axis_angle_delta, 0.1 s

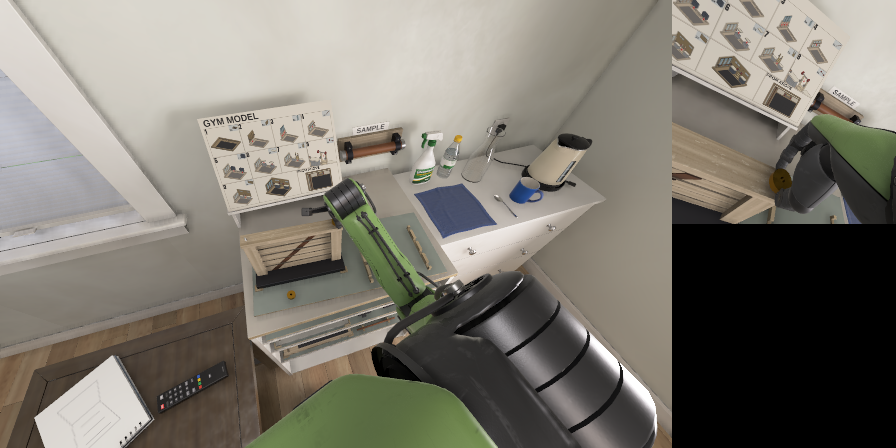R 495 -290 230, 0 -1 -100, 86 -50 1, 11, tips 7 28 125, 21 64 125, 7 44 76, -10 41 68. Base. Head -33 52. Camera 113 -42 791, 52 -34 -79, -55 -84 0

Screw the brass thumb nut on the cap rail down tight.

position: 0.0 0.0 0.0; rotation: -0.41 -0.02 -0.91 0.1; gripper: 0.0; thumb: 0.9 0.5 -0.1; index: -0.4 -0.4 -0.1; middle: 0.0 0.0 0.0; ring: 0.0 0.0 -0.1
base: 0.0 0.0 0.0
